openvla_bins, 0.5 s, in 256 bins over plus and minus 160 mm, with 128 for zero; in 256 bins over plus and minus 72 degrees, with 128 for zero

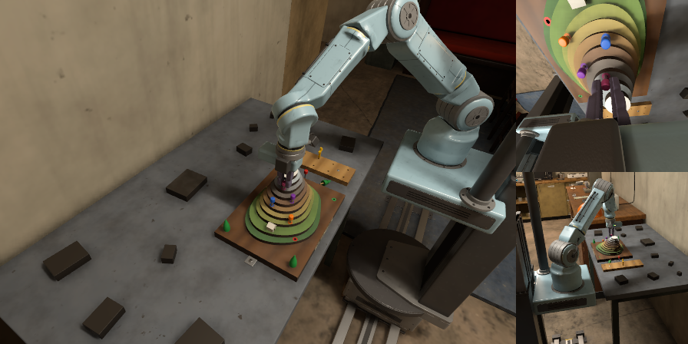R 73 25 787, -3 78 63, -85 -35 39, 11. Base. Camera 1445, 5 -77 -64

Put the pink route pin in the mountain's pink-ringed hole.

128 128 127 128 128 128 77 128 128 128
